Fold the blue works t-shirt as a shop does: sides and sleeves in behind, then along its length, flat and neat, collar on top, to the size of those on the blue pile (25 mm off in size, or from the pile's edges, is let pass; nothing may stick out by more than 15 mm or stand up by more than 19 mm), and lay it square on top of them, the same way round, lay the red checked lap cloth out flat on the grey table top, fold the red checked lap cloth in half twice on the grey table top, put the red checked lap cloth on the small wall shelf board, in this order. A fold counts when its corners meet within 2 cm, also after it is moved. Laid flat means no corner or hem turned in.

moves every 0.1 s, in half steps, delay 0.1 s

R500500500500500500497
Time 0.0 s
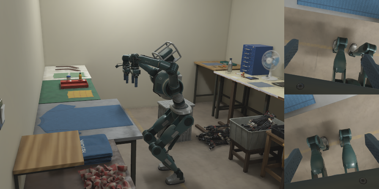C518 R462664863500600500476500597110e476622934 L484647770500600500477500597110e555610752

R490502497499500502500
R473508496498500506490
R449514493497502510500
R427520489498502513493
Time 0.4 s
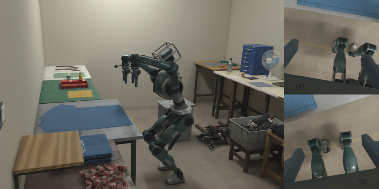C518 R458665862497600499476500597100e475623934 L484647770500600500477500597110e555610752

R415522489497502518500
R410522488496502519493
R412522486496502519500e491510481
R412522486497502518493
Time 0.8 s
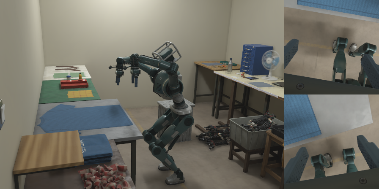C518 R439670859485599497478499598086e473626931 L484647770500600500477500597110e555610752

R410522488496502519500
R412522489494502518493
R412522486494502518500
R412522486496502519493
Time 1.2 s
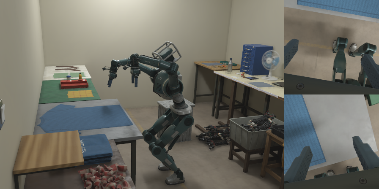C518 R420675857473596495480500598071e470630926 L484647770500600500477500597110e555609752

R412520486496502519500
R410520488496502519492
R412522486496502519500
R412522486496502519493
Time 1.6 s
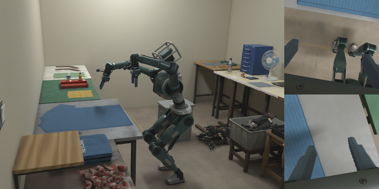C518 R400680854460591493482499598056e468635918 L484647770500600500477500597110e555609752

R412520486496502519500
R412520486496502519497
R425516488496502517500
R443512491496500512500
